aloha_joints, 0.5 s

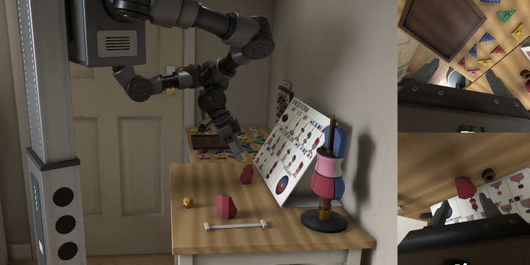R joints 76 11 -129 104 -76 -43 55, 458 -214 107, 38 -29 -88, 66 75 3, 70. L joints 28 -7 -12 78 -1 -107 15, 571 135 141, 0 0 -100, 0 -100 0, 110. Torso joints 881. Base. Camera -397 -1294 556, 52 81 -26, 85 -53 1
[0.492, -0.121, -0.205, 1.357, -0.025, -1.862, 0.261, 1.00, 1.335, 0.186, -2.244, 1.812, -1.323, -0.747, 0.955, 0.64, 0.881, 0.000, 0.000, 0.000]

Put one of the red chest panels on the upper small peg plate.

[0.492, -0.121, -0.203, 1.357, -0.025, -1.862, 0.260, 1.00, 1.312, 0.118, -2.263, 1.768, -1.350, -0.747, 0.954, 0.64, 0.881, 0.000, 0.000, 0.000]
